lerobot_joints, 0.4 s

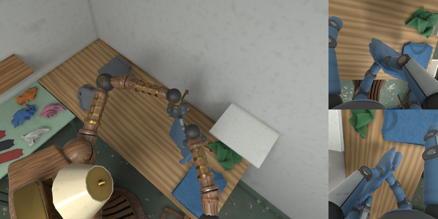R joints 21 113 -83 94 -82 92 91, 700 29 1245, 26 -3 -97, -93 28 -26, 3, tips 0 -3 178, 123 0 175, -1 19 176, -124 0 174. L joints 54 109 -77 102 -80 87 34, 723 255 1244, 26 -2 -96, 92 -29 26, 2, tips 0 5 177, 116 0 177, 3 -17 176, -116 0 177. Torso joints 313. Base. Camera 244 -260 2520, 28 41 -87, 88 -47 6
{"right_j1.pos": 21.2, "right_j2.pos": 112.7, "right_j3.pos": -82.9, "right_j4.pos": 93.9, "right_j5.pos": -82.0, "right_j6.pos": 92.4, "right_j7.pos": 90.6, "right_grip.pos": 1, "right_thumb_x.pos": 0.0, "right_thumb_y.pos": -3.2, "right_thumb_z.pos": 177.9, "right_index_x.pos": 122.7, "right_index_y.pos": 0.0, "right_index_z.pos": 174.9, "right_middle_x.pos": -1.3, "right_middle_y.pos": 18.9, "right_middle_z.pos": 176.1, "right_ring_x.pos": -124.2, "right_ring_y.pos": 0.0, "right_ring_z.pos": 174.0, "left_j1.pos": 53.8, "left_j2.pos": 109.2, "left_j3.pos": -76.9, "left_j4.pos": 101.8, "left_j5.pos": -79.6, "left_j6.pos": 87.5, "left_j7.pos": 34.4, "left_grip.pos": 1, "left_thumb_x.pos": 0.0, "left_thumb_y.pos": 5.0, "left_thumb_z.pos": 176.5, "left_index_x.pos": 116.0, "left_index_y.pos": 0.0, "left_index_z.pos": 176.6, "left_middle_x.pos": 2.9, "left_middle_y.pos": -16.9, "left_middle_z.pos": 175.8, "left_ring_x.pos": -116.0, "left_ring_y.pos": 0.0, "left_ring_z.pos": 176.6, "t1.pos": 312.9, "forward.pos": 0.0, "left.pos": 0.0, "turn_left.pos": 0.0}

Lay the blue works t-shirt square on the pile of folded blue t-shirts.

{"right_j1.pos": 27.8, "right_j2.pos": 110.6, "right_j3.pos": -81.7, "right_j4.pos": 92.1, "right_j5.pos": -84.8, "right_j6.pos": 89.5, "right_j7.pos": 75.0, "right_grip.pos": 0, "right_thumb_x.pos": 0.0, "right_thumb_y.pos": 25.4, "right_thumb_z.pos": 155.4, "right_index_x.pos": 128.8, "right_index_y.pos": 0.0, "right_index_z.pos": 170.5, "right_middle_x.pos": -0.4, "right_middle_y.pos": -18.7, "right_middle_z.pos": 147.9, "right_ring_x.pos": -129.3, "right_ring_y.pos": 0.0, "right_ring_z.pos": 170.4, "left_j1.pos": 45.6, "left_j2.pos": 110.3, "left_j3.pos": -78.7, "left_j4.pos": 99.8, "left_j5.pos": -83.0, "left_j6.pos": 88.7, "left_j7.pos": 48.3, "left_grip.pos": 0, "left_thumb_x.pos": 0.0, "left_thumb_y.pos": -20.6, "left_thumb_z.pos": 156.8, "left_index_x.pos": 115.8, "left_index_y.pos": 0.0, "left_index_z.pos": 176.7, "left_middle_x.pos": 0.2, "left_middle_y.pos": 18.6, "left_middle_z.pos": 148.7, "left_ring_x.pos": -115.6, "left_ring_y.pos": 0.1, "left_ring_z.pos": 176.8, "t1.pos": 312.2, "forward.pos": 0.0, "left.pos": 0.0, "turn_left.pos": 0.0}
